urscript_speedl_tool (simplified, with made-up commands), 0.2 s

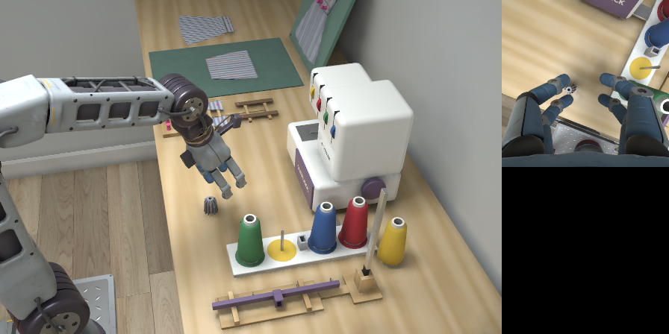R -61 824 890, 27 95 19, 60 -1 -80, 43, tips 18 -30 146, 18 29 146, -18 28 146, -18 -29 146. Camera 944, 0 66 75, 100 1 0

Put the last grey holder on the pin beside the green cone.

speedl(in_tool([-0.028, -0.139, 0.136, 0.11, -0.08, -0.34]), a=5)
rq_move(164)
set_thumb([0.000, 0.000, 0.000])
set_index([0.000, 0.000, 0.000])
set_middle([0.000, 0.000, 0.000])
set_ring([0.000, 0.000, 0.000])
